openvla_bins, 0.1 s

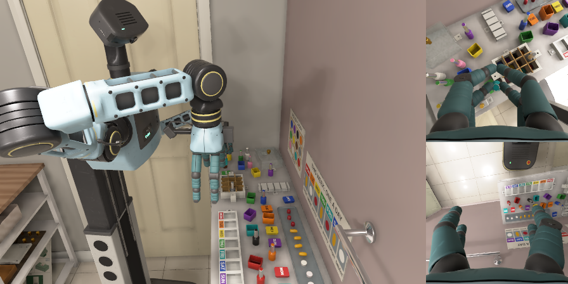R -6 79 658, 5 88 47, 14 -47 87, 112, tips 19 -66 131, 19 66 131, -19 66 131, -19 -66 131. L 66 45 1376, 55 83 12, -48 44 -76, 0, tips 18 6 131, 19 -7 130, -19 -14 131, -19 11 132. Base. Camera 831, -5 -88 -46

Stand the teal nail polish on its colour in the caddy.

128 128 128 128 128 128 255 128 128 128 128 128 128 128 128 128 128 128 128 127 138 113 129 138 133 0 128 128 128 128 128 128 128 128 128 128 128 128 128 128 128
